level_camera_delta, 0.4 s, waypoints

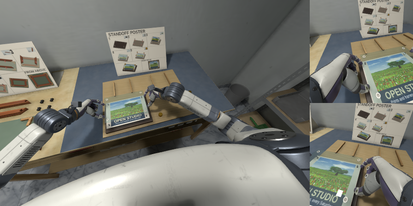R -48 508 363, -52 84 -13, -19 3 98, 41, tips 10 6 124, 19 89 126, 6 35 72, -9 35 64, -20 35 59. L -298 508 291, 51 84 16, 33 -2 -94, 42, tips 14 -5 124, 21 -88 126, 5 -36 72, -9 -34 63, -20 -35 59. Base. Head -15 56. Camera 584, 0 83 56, 100 0 0

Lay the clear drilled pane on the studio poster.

R497500498500499501499t503499500i502499500m500501499r500500499l500500500 L504500500500501499499t504499501i501500500m500500500r500501501l501500500 B500500500
